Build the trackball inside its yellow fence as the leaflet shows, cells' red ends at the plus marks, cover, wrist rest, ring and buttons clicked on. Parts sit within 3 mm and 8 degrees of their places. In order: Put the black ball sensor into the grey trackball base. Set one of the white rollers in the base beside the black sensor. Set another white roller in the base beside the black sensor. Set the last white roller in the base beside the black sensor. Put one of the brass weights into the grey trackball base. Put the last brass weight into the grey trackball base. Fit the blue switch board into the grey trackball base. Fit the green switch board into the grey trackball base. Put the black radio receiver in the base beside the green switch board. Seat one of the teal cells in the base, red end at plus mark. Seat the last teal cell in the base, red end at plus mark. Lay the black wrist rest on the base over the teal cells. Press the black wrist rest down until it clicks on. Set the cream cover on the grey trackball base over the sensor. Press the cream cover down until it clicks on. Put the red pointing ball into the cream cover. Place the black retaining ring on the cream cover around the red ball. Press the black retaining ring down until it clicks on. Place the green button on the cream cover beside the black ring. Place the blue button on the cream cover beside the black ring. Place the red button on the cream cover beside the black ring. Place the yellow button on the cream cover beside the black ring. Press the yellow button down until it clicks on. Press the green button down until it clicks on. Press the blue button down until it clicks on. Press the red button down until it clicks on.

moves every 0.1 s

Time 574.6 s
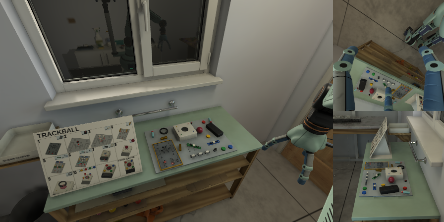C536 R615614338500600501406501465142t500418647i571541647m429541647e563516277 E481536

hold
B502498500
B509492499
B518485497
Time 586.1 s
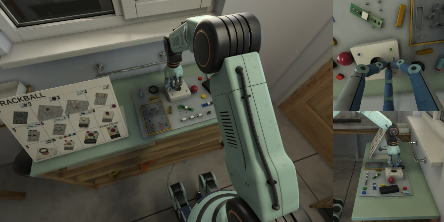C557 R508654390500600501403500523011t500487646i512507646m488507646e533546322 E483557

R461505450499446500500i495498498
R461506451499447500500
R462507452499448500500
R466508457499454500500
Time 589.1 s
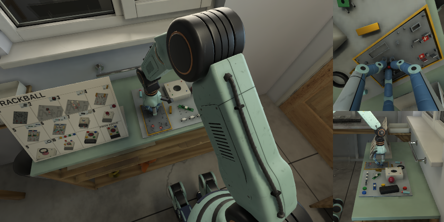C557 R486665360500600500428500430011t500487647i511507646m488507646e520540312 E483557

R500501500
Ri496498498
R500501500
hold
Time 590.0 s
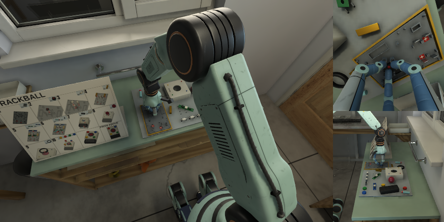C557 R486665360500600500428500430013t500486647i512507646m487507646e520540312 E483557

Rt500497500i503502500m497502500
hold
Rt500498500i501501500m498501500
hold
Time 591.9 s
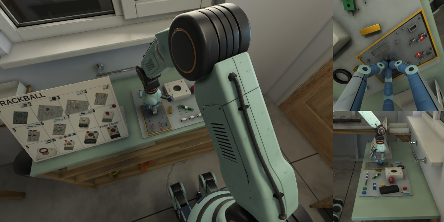C557 R486662360500600500428500430004t500490647i509505647m491505647e521538310 E483557

hold
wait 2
R499501499500497500500
R499502499500494500500
R500504499500495500500
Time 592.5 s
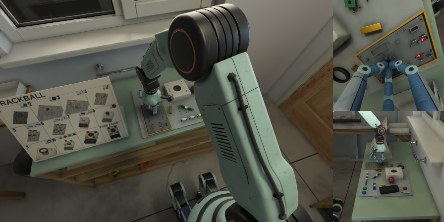C557 R486662360500600500432500426004t500490647i509505647m491505647e520538310 E483557

R500505499
R500506500
R500507500
R500508500
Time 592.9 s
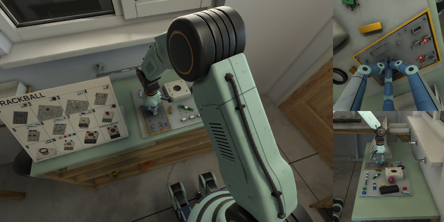C557 R486664360500600500433500426004t500490647i509505647m491505646e520539311 E483557

R500509499
R500509499
Rt500498501i499499499m499500501
Rt500497502i498499499m499499502
Rt500496502i498498498
R500508499t500497502i498498499
R500505499t500499500i499500500m499500500
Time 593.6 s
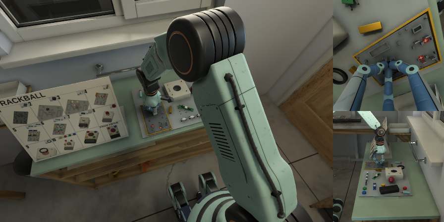C557 R486665360500600501433501426004t500490646i509505646m492505647e520539312 E483557

R500501499i501501501m499501500
R500497500t500497499i503502500m497503499
R500494500t500495500i505503500m495504500
R500490500t500487500i511507500m489507500
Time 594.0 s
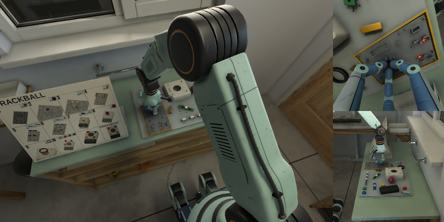C557 R486663360500600500433500426011t500486646i512507646m489507646e520538311 E483557

R500488500t500489501
R500492500i507504500m492504500
hold
Rt500499500
hold
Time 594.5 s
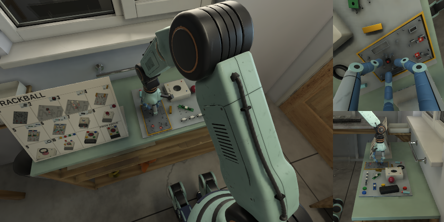C557 R486660360500600500433500426031t500477647i520512647m479512646e521537309 E483557

Rt500491500i493496500m493504500
hold
hold
hold
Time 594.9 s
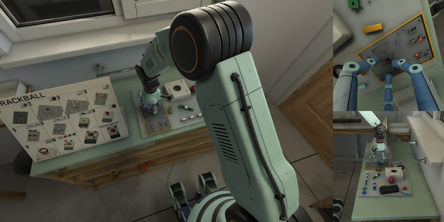C557 R486660360500600500433500426037t500468647i514508647m473516646e521537309 E483557

hold
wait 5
R501502500
R501505500
R501507500
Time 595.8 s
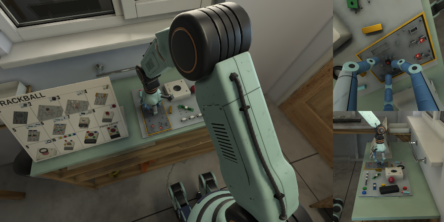C557 R486661360500600500433500426037t500468647i514508647m473516646e521537310 E483557

R500509500
R500509500
R500507500
R500505500
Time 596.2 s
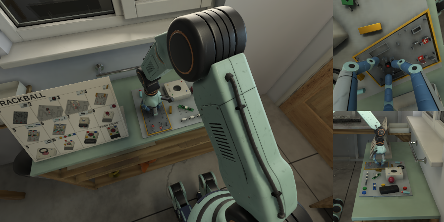C557 R486665360500600500433500426037t500468647i514508647m473516646e520539311 E483557

hold
R499501502
R499500503
hold
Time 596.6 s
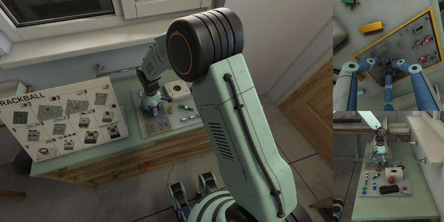C557 R486665361500600500433500426037t500468647i514508647m473516646e520540312 E483557

R500500502
hold
R500500500
R500499499i499499500
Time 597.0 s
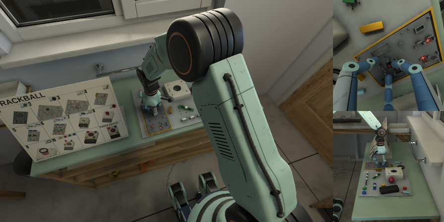C557 R486665361500600500433500426037t500468647i514508647m473516646e520540312 E483557

R500498498
R501494498
R501491499
R500491499
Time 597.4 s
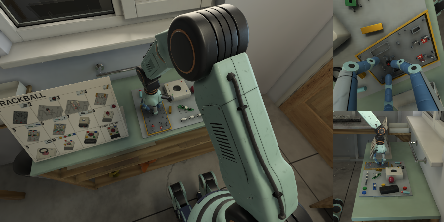C557 R486662360500600500433500426037t500468647i513507647m473516646e520538311 E483557

R500493500
R500495500
hold
hold
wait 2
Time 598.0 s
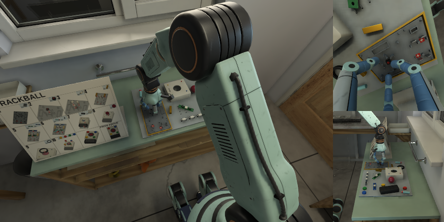C557 R486661360500600500433500426037t500468647i513507647m473516646e521537310 E483557

R500505500
R500509499
R500509500
R500508500
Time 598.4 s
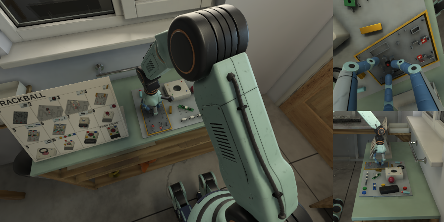C557 R486663360500600500433500426037t500468647i513507647m473516646e520538311 E483557

R500506500
R499503501
R499501502
hold
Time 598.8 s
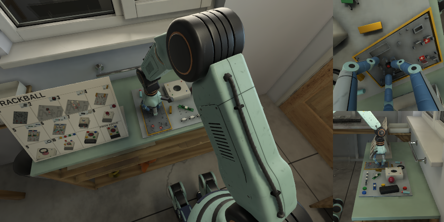C557 R486665360500600500433500426037t500468647i513507647m473516646e520540312 E483557

R500500502
hold
Ri501500500
hold
Ri500500499
hold
Ri499500499
hold
Ri499500500
R499500501i499500501
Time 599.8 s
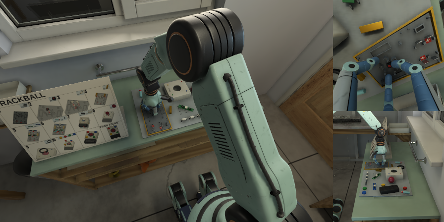C557 R486665361500600500433500426037t500468647i514508646m473516646e520540312 E483557

R499500502i499499501
Ri498499501
Ri497498500
Ri495498498
Ri495497497
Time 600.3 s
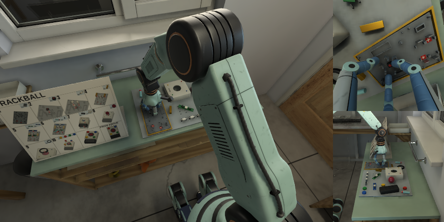C557 R486665361500600500433500426038t500468647i514508648m473516646e520540312 E483557

Ri494497495
Ri494497495
Ri495497494
Ri495497496
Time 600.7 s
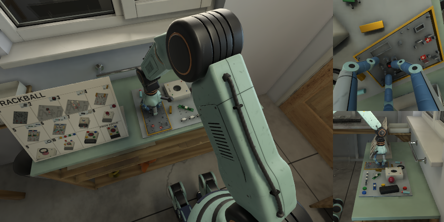C557 R486665361500600500433500426036t500468647i512507644m473516646e520540312 E483557

R499500502i496498498
Ri497498501
Ri498499503
Ri498499504
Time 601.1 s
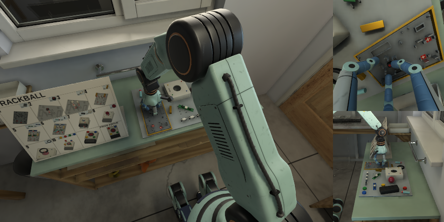C557 R485665362500600500433500426037t500468647i513508646m473516646e519540312 E483557

Ri498499503
hold
Ri496498498
R500501501i496498494
R500500501i500500496
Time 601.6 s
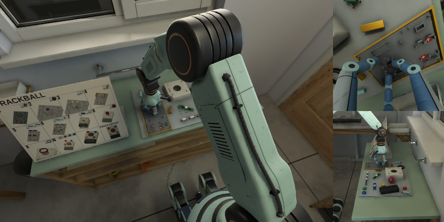C557 R485665362500600500433500426038t500468647i514508648m473516646e519540312 E483557

R500498501i501501496
R500498501i498499495
Ri496498495
Ri498498500
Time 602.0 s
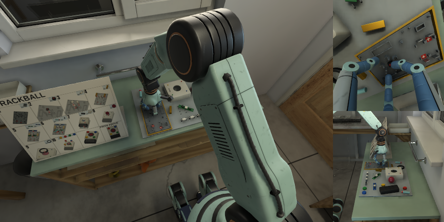C557 R485665362500600500433500426036t500468647i513507642m473516646e520540312 E483557

Ri500500503
Ri499499504
Ri498498504
hold
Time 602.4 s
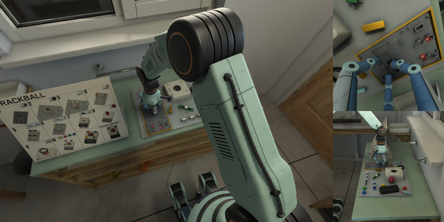C557 R485664362500600500433500426035t500468647i511506646m473516646e520540312 E483557

R500504501i501500504
R500506501i504501504
R500508501i506503503
R500509501i507503501
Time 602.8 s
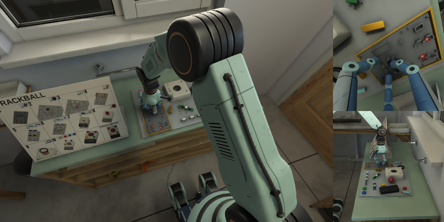C557 R485664362500600500433500426036t500468647i511507647m473516646e520540312 E483557

R500510500i509504500
R500510500i511505500
R500509500i512506502
Ri512506505
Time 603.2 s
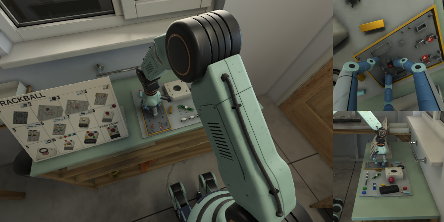C557 R485666362500600500433500426041t500469646i520511646m474516646e519541313 E483557

Ri502501503m499500501
Ri494497503m497500502
Rt500498501i492497502m496500502
Rm496501502
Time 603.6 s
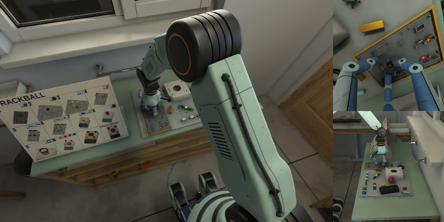C557 R485666362500600500433500426040t500468647i516509648m471516647e519541313 E483557

Rt500505500i503502498m506497499
R500504500
R500502499t500506500m507497499
R501499497t500505500i503502500
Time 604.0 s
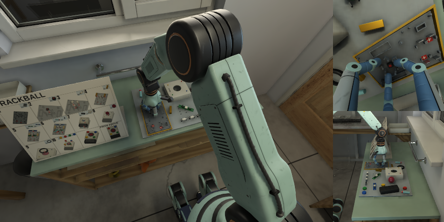C557 R486666361500600500433500426035t500473647i520511646m476513646e519541312 E483557

R502496496t500507498i493496497m509496497
R501492497t500521490i475486484m526486485
R500490499t500500501i502501500m500500501
R500489499t500494503
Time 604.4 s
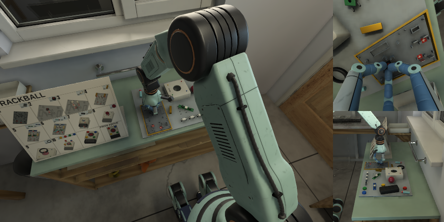C557 R486662360500600500433500426011t500484644i509505641m489506642e520538311 E483557

R500489500t500489505m487507507
R500493500
hold
hold
hold
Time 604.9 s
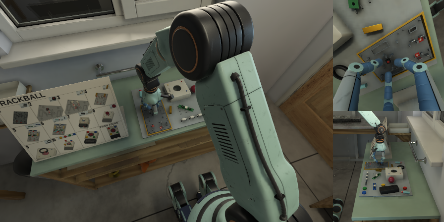C557 R486660360500600500433500426031t500476647i521512646m479512647e521537310 E483557

R504498499500507500500
R510496498500516500500
R518496496500528500500
R525497495500540500500
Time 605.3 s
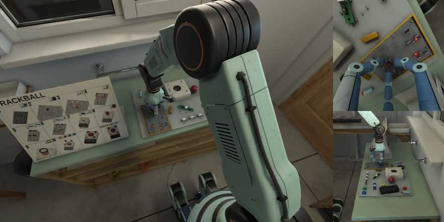C557 R489659359500600500422500438032t500476647i521512646m479512647e523534309 E483557

R530498493500547500500
R532499492500550500500
R532500492500551499500
R532501493500551499500
